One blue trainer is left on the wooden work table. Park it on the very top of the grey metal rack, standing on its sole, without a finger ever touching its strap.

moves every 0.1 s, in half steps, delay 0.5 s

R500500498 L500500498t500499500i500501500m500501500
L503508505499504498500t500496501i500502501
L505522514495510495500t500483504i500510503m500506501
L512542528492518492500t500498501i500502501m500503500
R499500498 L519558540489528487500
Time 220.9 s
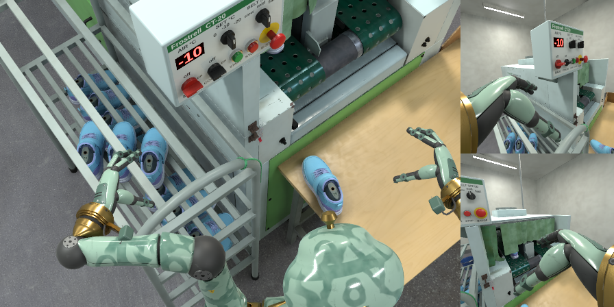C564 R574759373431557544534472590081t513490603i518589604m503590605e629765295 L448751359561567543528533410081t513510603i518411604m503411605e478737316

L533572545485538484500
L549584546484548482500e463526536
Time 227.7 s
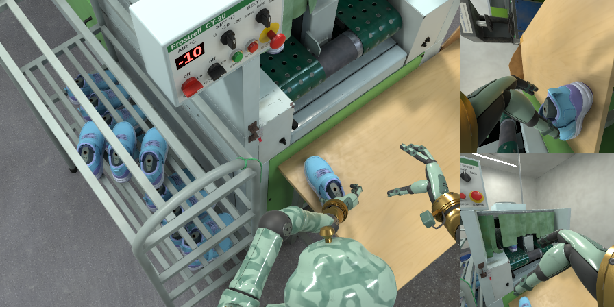C564 R574777373431558544534472590081t513490603i518589604m503590605e629783294 L558883404478574563406500467079t513506605i518414605m503415605e510810353

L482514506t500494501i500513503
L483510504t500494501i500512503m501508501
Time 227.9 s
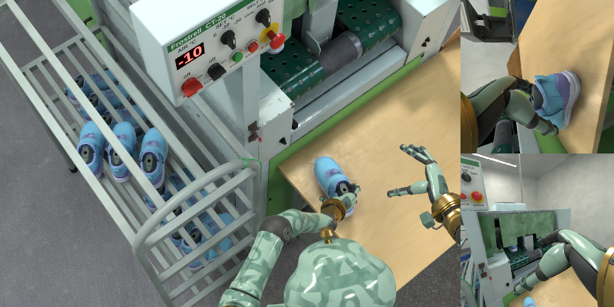C564 R574776372431557544534472590081t513490603i518589604m503590605e629783294 L559886405479574564405501467075t513502605i517413604m502416604e511815353

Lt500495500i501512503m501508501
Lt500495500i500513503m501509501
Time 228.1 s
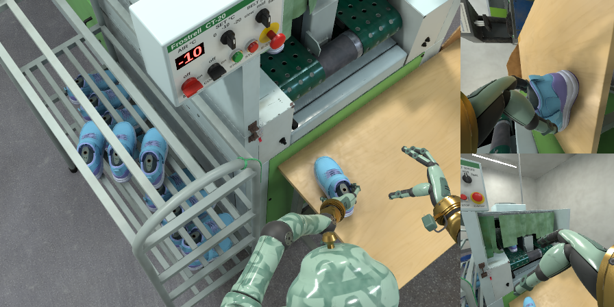C564 R575777372431557544534472590081t513490603i518589604m503590605e628782295 L559889407479574564405501467077t513500605i517409603m502412604e511818352

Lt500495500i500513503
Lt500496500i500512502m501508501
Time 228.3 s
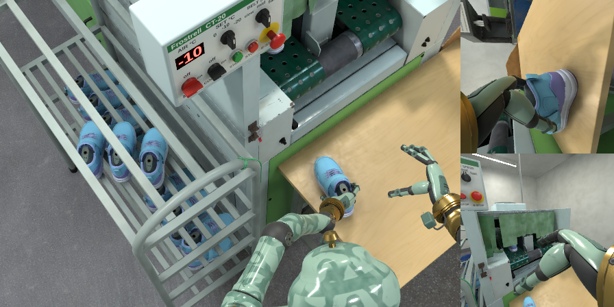C564 R574777373431557544534472590081t513490603i518589604m503590605e628782295 L559889407479574564405501468072t513497606i517412604m502413604e510819352

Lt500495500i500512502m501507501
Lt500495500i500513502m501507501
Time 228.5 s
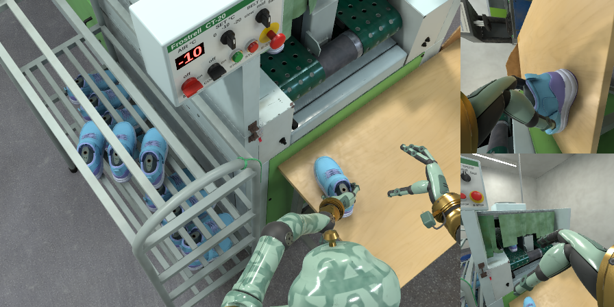C564 R574777373431557544534472590081t513490603i518589604m503590605e628782295 L559889407480574564405501468068t513494606i517412604m503414604e510819352

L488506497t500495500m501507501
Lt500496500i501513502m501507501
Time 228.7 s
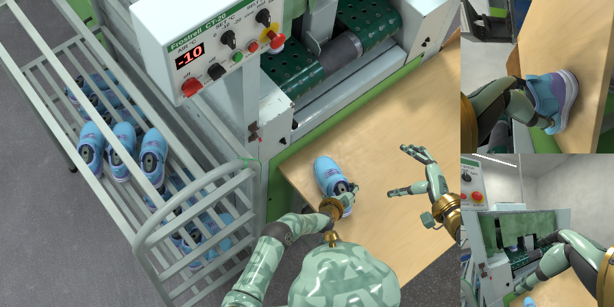C564 R574777373431557544534472590081t513490603i518589604m503590605e628782295 L558889408479574564405501468063t513491606i517415605m503416604e510819352

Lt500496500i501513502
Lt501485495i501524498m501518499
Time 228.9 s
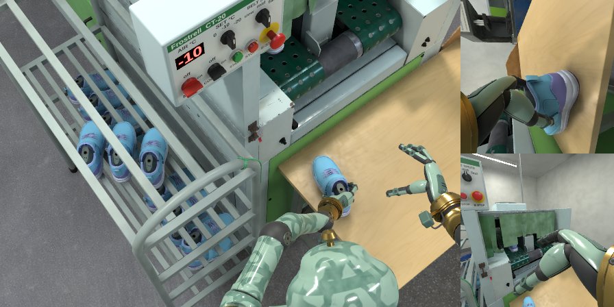C564 R574777373431557544534472590081t513490603i518589604m503590605e628782295 L558889408479574564405501468059t513488606i517416605m503417604e510819352

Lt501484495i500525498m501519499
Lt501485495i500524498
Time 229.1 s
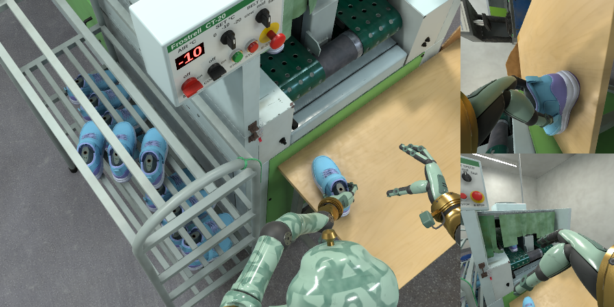C564 R574777373431557544534472590081t513490603i518589604m503590605e628782295 L558889408479574564405501468055t513486606i517418605m503418605e510819352

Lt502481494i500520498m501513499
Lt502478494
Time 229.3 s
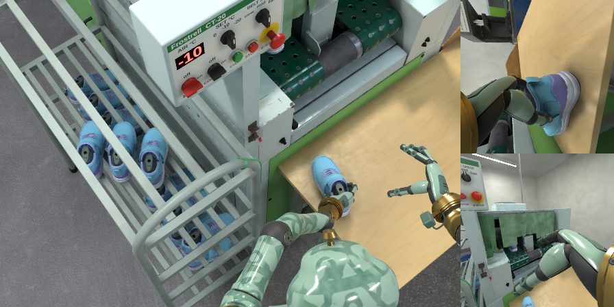C564 R574777373431557544534472590081t513490603i518589604m503590605e628782295 L558889408479574564405501468052t513483606i517419606m503420605e510819352

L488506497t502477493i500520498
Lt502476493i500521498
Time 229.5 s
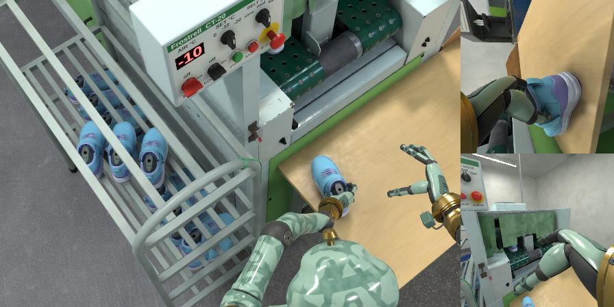C564 R574777373431557544534472590081t513490603i518589604m503590605e628782295 L558889408479574564405501467046t513483605i517424605m503425605e510819352

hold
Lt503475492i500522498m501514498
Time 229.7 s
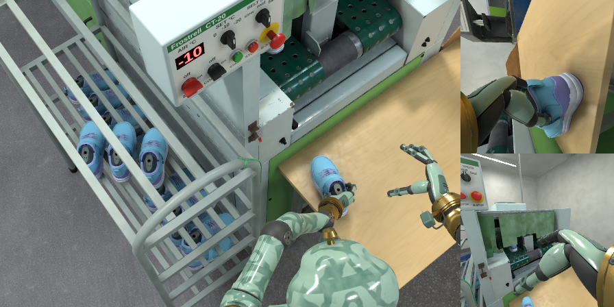C564 R574777373431557544534472590081t513490603i518589604m503590605e628782295 L558890408479574564405501467046t513484604i517425605m503426605e510819352

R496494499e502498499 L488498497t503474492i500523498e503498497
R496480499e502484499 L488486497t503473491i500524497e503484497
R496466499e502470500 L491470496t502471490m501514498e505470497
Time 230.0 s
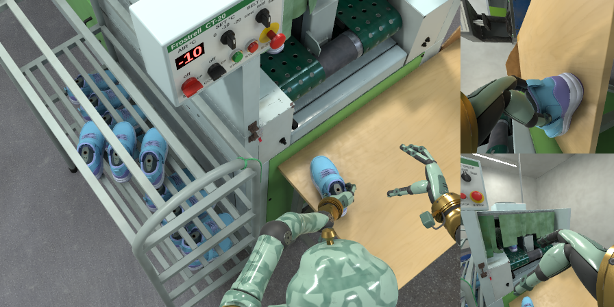C564 R574777373431557544534472590081t513490603i518589604m503590605e628782295 L558890408479574564405501467046t513484604i517425605m503426605e510819352

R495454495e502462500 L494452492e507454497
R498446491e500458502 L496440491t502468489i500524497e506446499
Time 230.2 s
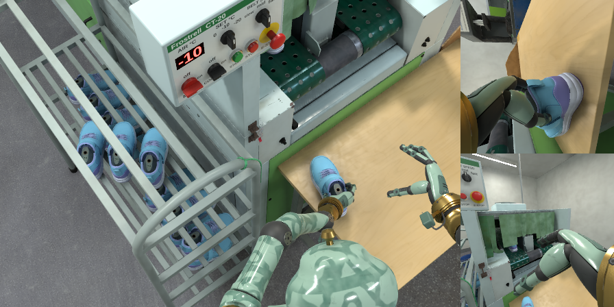C564 R574777373431557544534472590081t513490603i518589604m503590605e628782295 L558890408479574564405501467046t513484604i517425605m503426605e510819352

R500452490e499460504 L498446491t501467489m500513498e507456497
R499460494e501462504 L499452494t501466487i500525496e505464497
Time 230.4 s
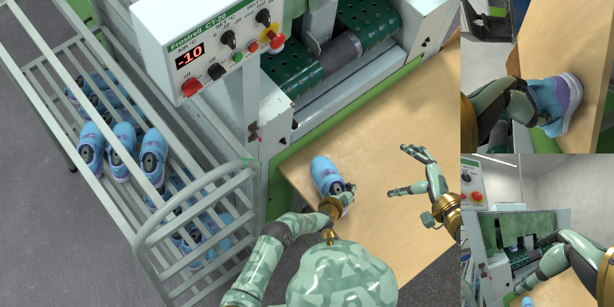C564 R574776373431557544534472590081t513490603i518589604m503590605e628780295 L558889408479574563406501467046t514484604i517426605m503426605e510817352

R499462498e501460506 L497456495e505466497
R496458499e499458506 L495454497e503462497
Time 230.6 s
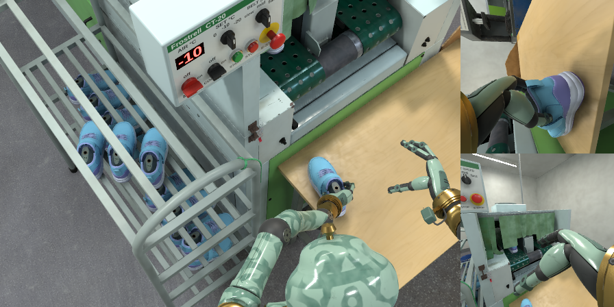C564 R574771374431558544534473590081t513490603i518589604m503590605e628776295 L557886409478575563406500467045t514485604i517427605m503428605e510812352

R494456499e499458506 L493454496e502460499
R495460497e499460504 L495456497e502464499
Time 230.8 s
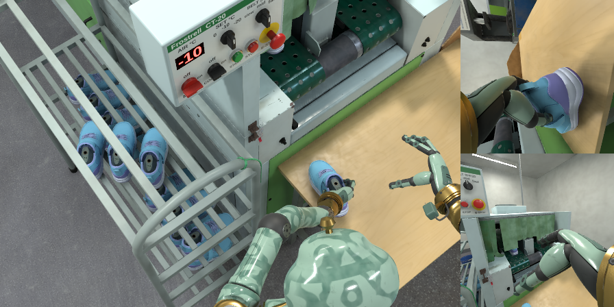C564 R574765373431558544534472590081t513490603i518589604m503590605e628771294 L557879408478575563406500467045t515485604i518427605m504428605e510806352

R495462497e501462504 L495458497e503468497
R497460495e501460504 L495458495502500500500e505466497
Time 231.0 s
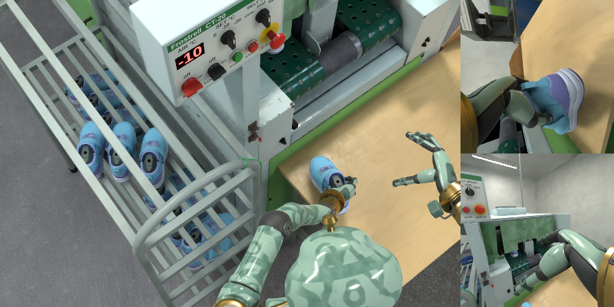C564 R574761373431557544534472590081t513490603i518589604m503590605e628767294 L557875408478575563406500467045t515485604i518427605m503428606e510802352

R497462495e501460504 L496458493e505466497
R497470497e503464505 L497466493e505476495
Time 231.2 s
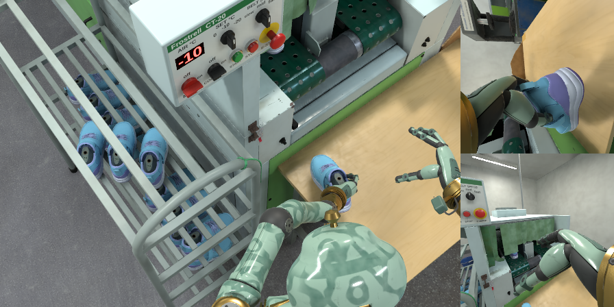C564 R574756373431557544534472590081t513490603i518589604m503590605e628762294 L557870408478575563406500467045t515485604i518427605m503428606e510797353

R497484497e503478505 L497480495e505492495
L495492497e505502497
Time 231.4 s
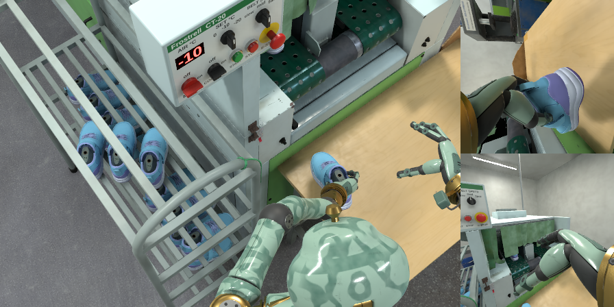C564 R574752373431558544534472590081t513490603i518589604m503590605e628758294 L557866408478575563406500467045t515485604i518427605m503428606e510793353

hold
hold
